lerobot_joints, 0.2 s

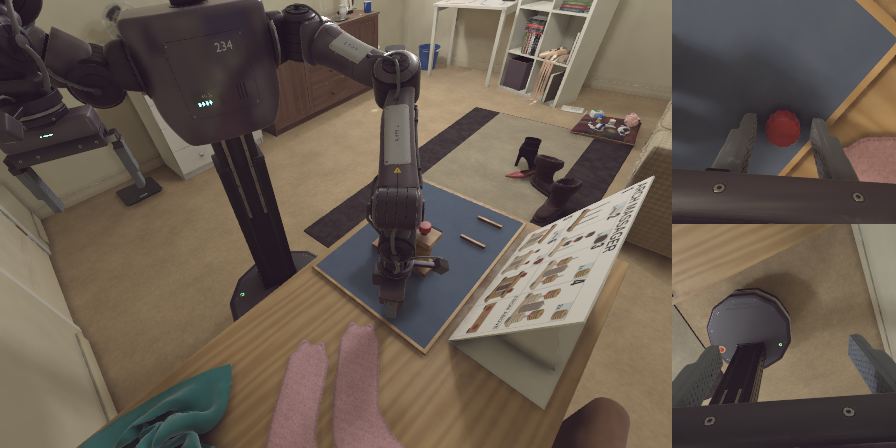R joints -12 133 37 127 -75 44 152, 368 -250 397, 0 0 -100, 0 -100 0, 110. L joints 79 22 -108 58 -66 3 -3, 576 184 35, 0 0 -100, 76 -65 0, 46. Torso joints 773. Base. Camera 901 -57 662, -68 26 -68, 43 90 -9
{"right_j1.pos": -11.6, "right_j2.pos": 132.9, "right_j3.pos": 37.0, "right_j4.pos": 126.8, "right_j5.pos": -75.1, "right_j6.pos": 44.0, "right_j7.pos": 151.8, "right_grip.pos": 100, "left_j1.pos": 79.2, "left_j2.pos": 22.2, "left_j3.pos": -107.6, "left_j4.pos": 57.8, "left_j5.pos": -66.4, "left_j6.pos": 2.7, "left_j7.pos": -2.7, "left_grip.pos": 42, "t1.pos": 773.1, "forward.pos": 0.0, "left.pos": 0.0, "turn_left.pos": 0.0}

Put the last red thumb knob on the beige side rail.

{"right_j1.pos": -11.6, "right_j2.pos": 132.9, "right_j3.pos": 37.0, "right_j4.pos": 126.8, "right_j5.pos": -75.1, "right_j6.pos": 44.0, "right_j7.pos": 151.8, "right_grip.pos": 100, "left_j1.pos": 79.2, "left_j2.pos": 22.5, "left_j3.pos": -107.5, "left_j4.pos": 58.3, "left_j5.pos": -66.2, "left_j6.pos": 2.4, "left_j7.pos": -2.6, "left_grip.pos": 6, "t1.pos": 773.1, "forward.pos": -0.1, "left.pos": 0.0, "turn_left.pos": 0.0}
